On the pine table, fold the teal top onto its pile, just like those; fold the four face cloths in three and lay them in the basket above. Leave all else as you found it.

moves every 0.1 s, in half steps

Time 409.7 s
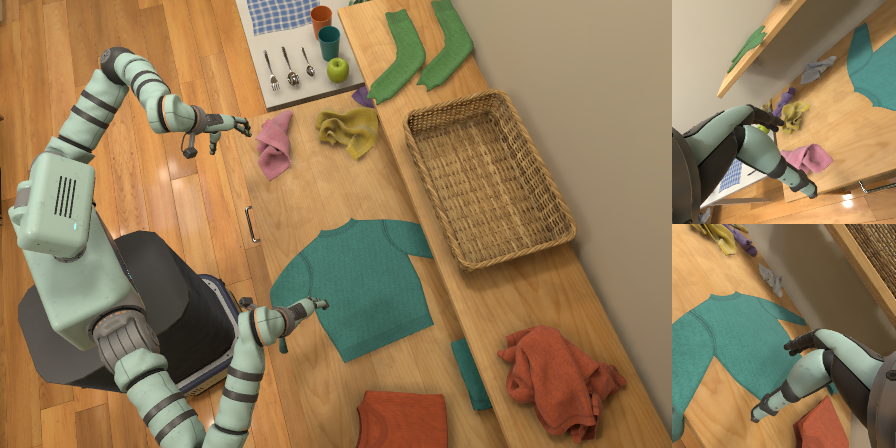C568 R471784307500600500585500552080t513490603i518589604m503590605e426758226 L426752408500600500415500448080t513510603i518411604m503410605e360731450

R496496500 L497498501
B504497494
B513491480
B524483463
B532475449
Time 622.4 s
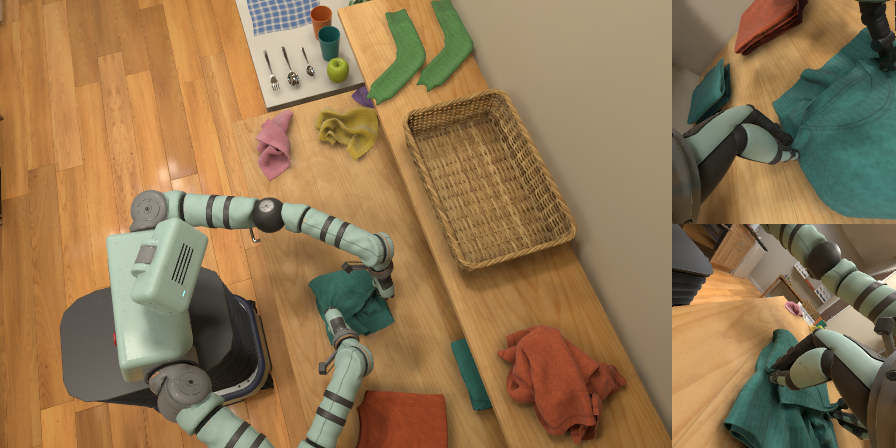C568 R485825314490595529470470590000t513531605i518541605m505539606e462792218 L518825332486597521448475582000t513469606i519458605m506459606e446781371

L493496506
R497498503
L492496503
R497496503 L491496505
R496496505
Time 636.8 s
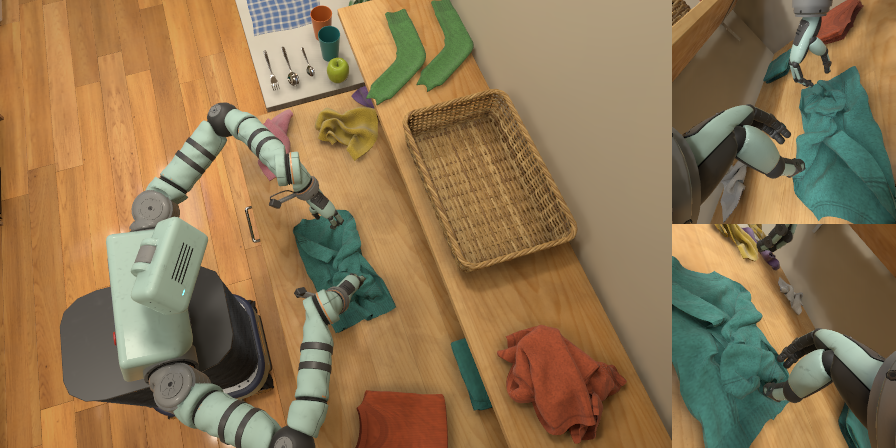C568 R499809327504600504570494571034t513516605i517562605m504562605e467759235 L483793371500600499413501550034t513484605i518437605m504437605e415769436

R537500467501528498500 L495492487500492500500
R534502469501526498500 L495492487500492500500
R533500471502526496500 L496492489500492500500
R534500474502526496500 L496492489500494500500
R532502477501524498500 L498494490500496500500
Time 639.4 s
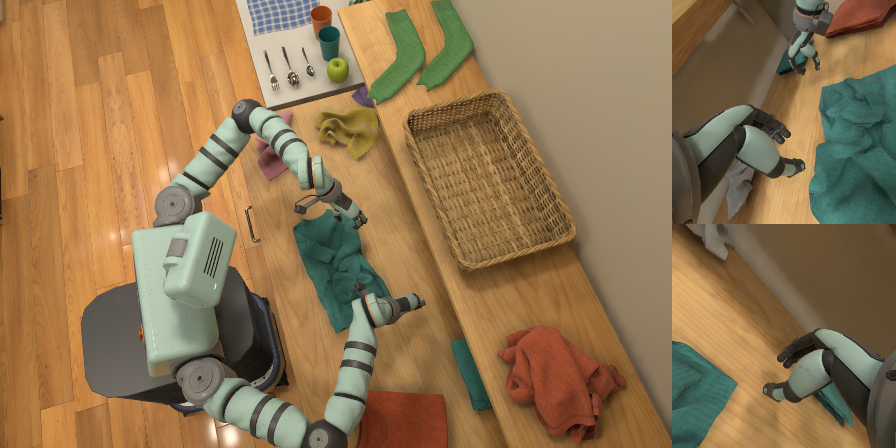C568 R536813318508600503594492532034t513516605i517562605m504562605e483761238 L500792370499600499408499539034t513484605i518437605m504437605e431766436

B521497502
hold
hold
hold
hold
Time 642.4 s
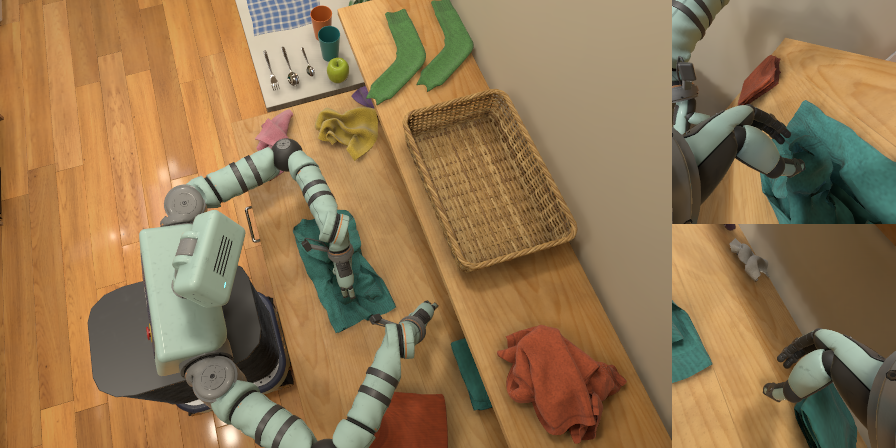C568 R543811310506600506573491568034t513516605i517562605m504562605e484765229 L494815333499600500467500595034t513484605i518437605m504437605e455787419

L497502497
R496496500500500500500 L497498501
L497496501500500500500
R497498501 L497496501
hold
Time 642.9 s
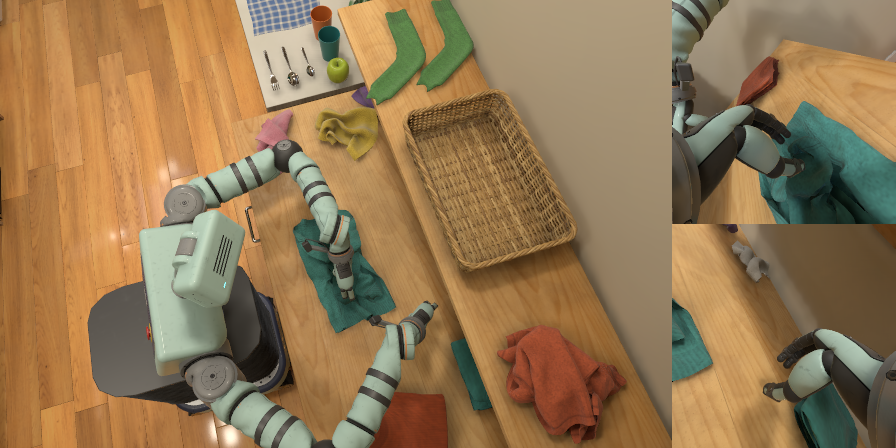C568 R543811310506600507571491569034t513516605i517562605m504562605e484766228 L494816332499600500469500595034t513484605i518437605m504437605e455788418

hold
R496496505 L497498503
hold
R497498503
L499496502
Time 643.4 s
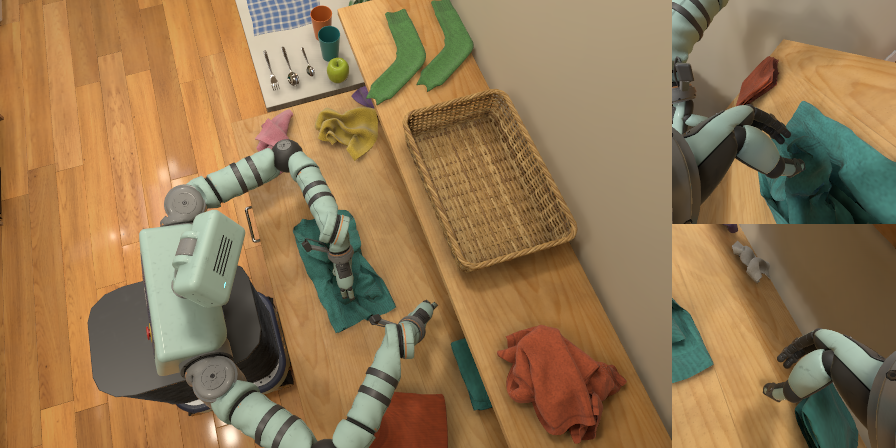C568 R543811311506600507571491569034t513516605i517562605m504562605e484766228 L494816333499600500469500595034t513484605i518437605m504437605e455788418

hold
L497496501
L496502498
L499512493500502500500
L501522487500504500500
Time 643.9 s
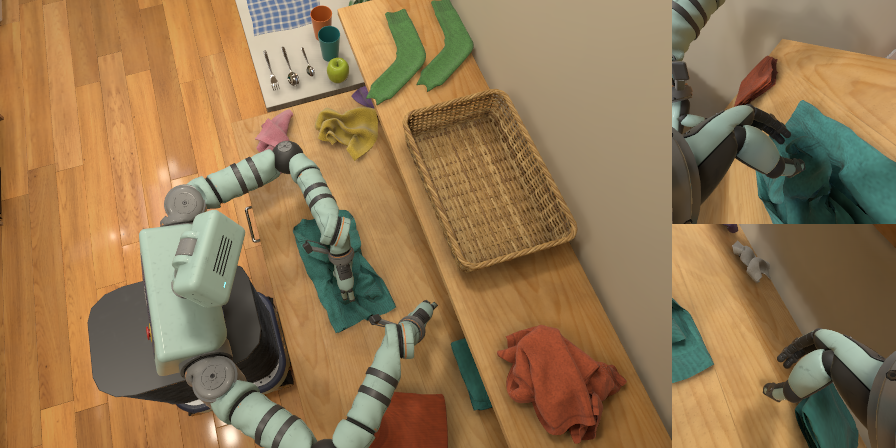C568 R543811311506600507571491569034t513516605i517562605m504562605e484766228 L494818332499600500470500595034t513484605i518437605m504437605e455789418

L502526486500504500500
L501524489500504500500
L500520496
L498518499
L496516500
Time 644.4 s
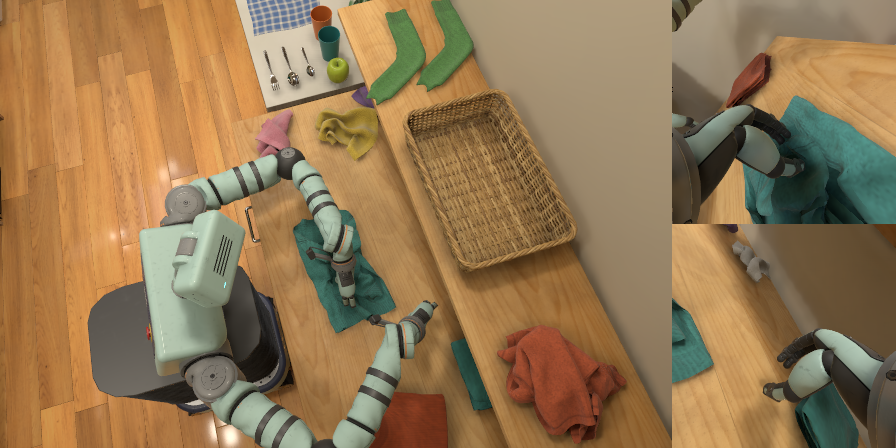C568 R543811311506600507571491569034t513516605i517562605m504562605e484766228 L495825330499600500472500596034t513484605i518437605m504437605e456794415

L497514501
L497510501
L497504501
hold
hold
Lt500495500i500503500m500503500
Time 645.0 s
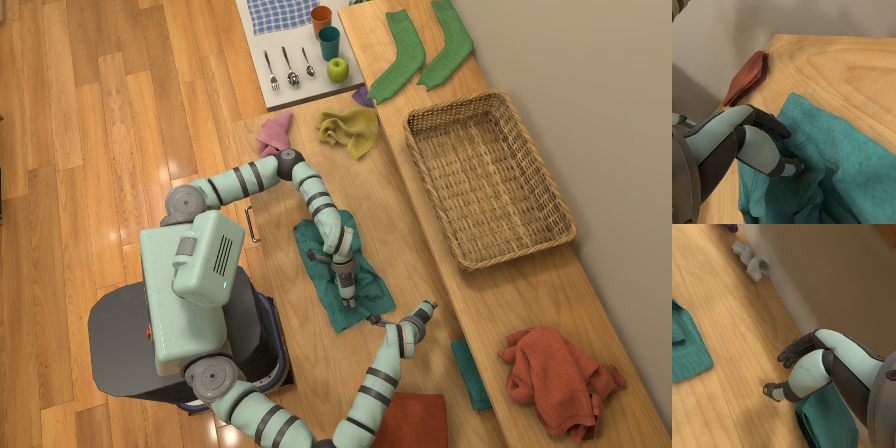C568 R543811311506600507571491569034t513516605i517562605m504562605e484766228 L494827329499600500472500596034t513484605i518437605m504437605e456795415

Lt500493500i500506500m500505500
Lm500505500
Lt500494500i500506500m500505500
Lt500495500i500506500m500506500
Lt500495500i500506500m500506500
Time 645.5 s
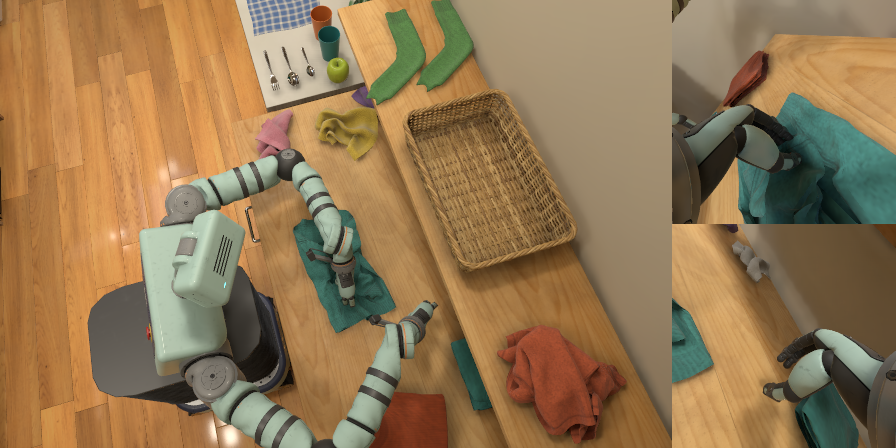C568 R543811311506600507571491569034t513516605i517562605m504562605e484766228 L494827329499600500472500596017t513475605i518446606m504446606e456795415

Lt500495500i500506500m500506500
Lt500495500i500506500m500506500
Lt500494500i500506500m500506500
Lt500494500i500507500m500506500
Lt500494499i500507499m500506499
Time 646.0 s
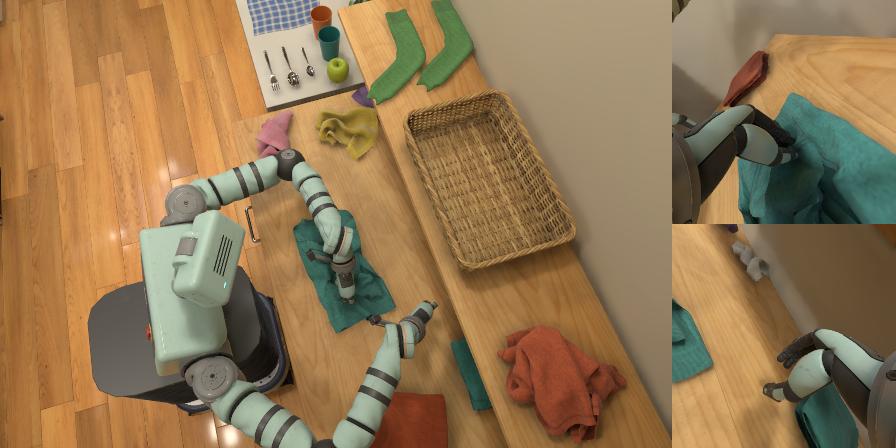C568 R543811311506600507571491569034t513516605i517562605m504562605e484766228 L494827329499600500472500596002t513469605i518454606m504454606e456795415

Lt500493499i500508498m500506499
Lt500492499i500507498m500506499
Lt500497499m500507499
Lt501490497i499506498m500504498
Lt502482494i498510496m500507496
Lt503474490i497514493m500508495
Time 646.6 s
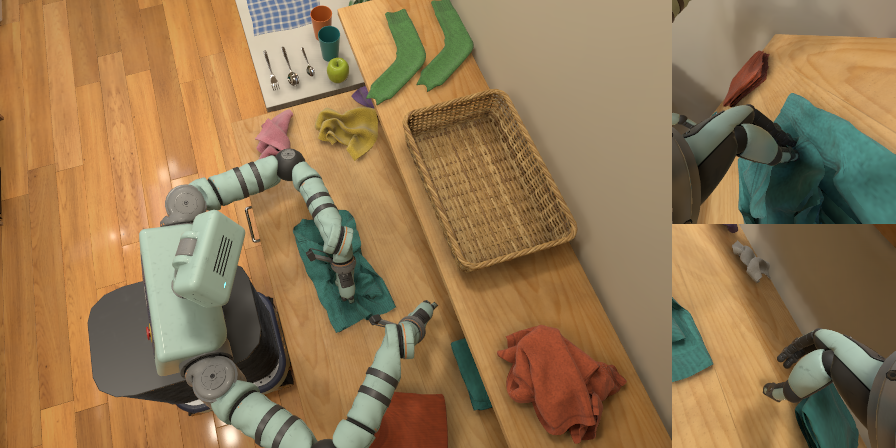C568 R543811311506600507571491569034t513516605i517562605m504562605e484766228 L494827329499600500472500596000t512470606i518458606m503457607e456795415

Lt503474490i498515493m501509495
hold
L497498503
hold
L497496503
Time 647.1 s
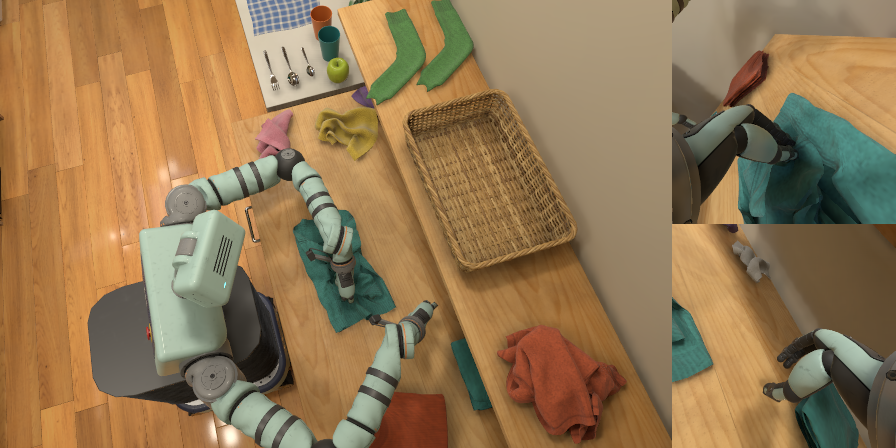C568 R543811311506600507571491569034t513516605i517562605m504562605e484766228 L494827330499600500472500596000t512468606i517457606m504458606e456795416

hold
L498498504
hold
L497498503
L497496503
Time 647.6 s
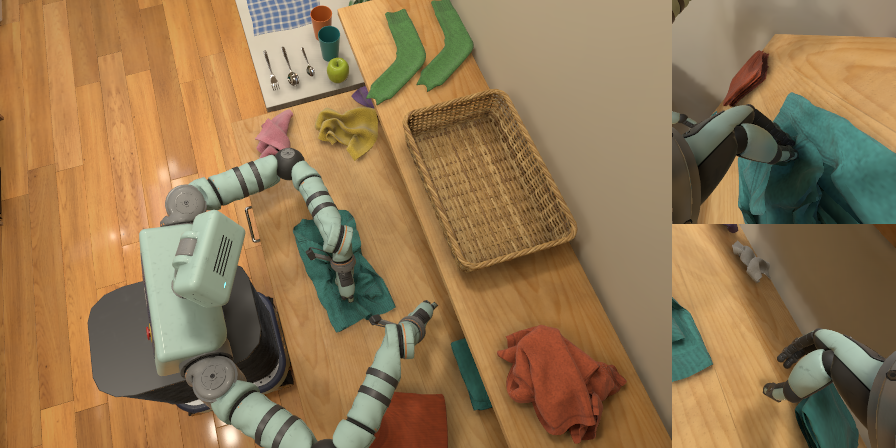C568 R543811311506600507571491569034t513516605i517562605m504562605e484766228 L494827330499600500472500596000t512468606i517457606m504458606e455795416

L497496503
hold
L497498503
hold
hold
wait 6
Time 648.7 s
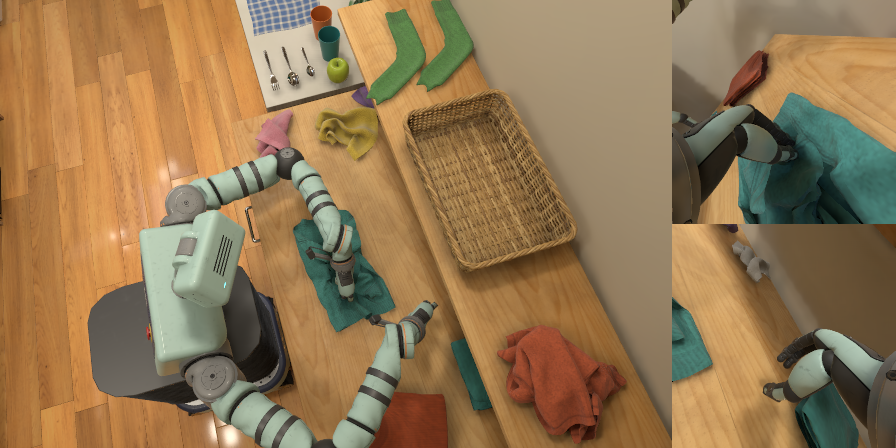C568 R543811311506600507571491569034t513516605i517562605m504562605e484766228 L494827331499600500472500596000t512468606i517457606m504458606e455795416

L499484502500498500500
L502470505500496500500
L503462508500494500500
L505460509501492498500
L508458512500490500500
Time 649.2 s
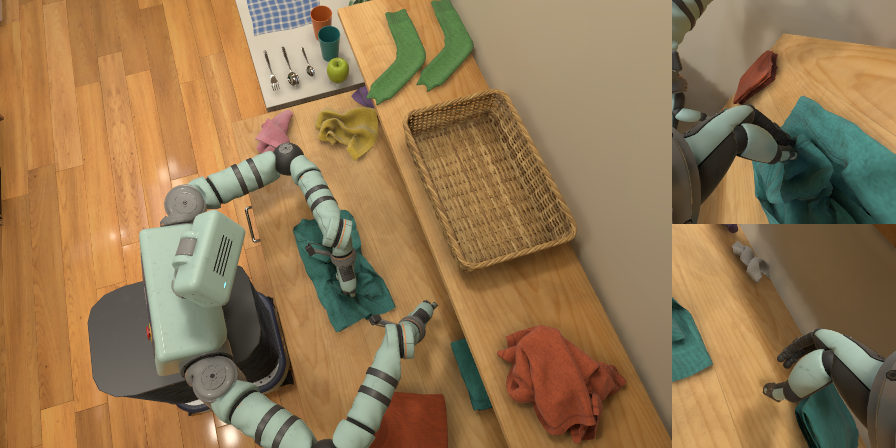C568 R543811311506600507571491569034t513516605i517562605m504562605e484766228 L496819332499600500467499594000t512468606i517457606m504458606e455790417

L509456513498488499500
L510456516498486499500
L511458520498486499500
L511458523498484499500
L513460524499482497500
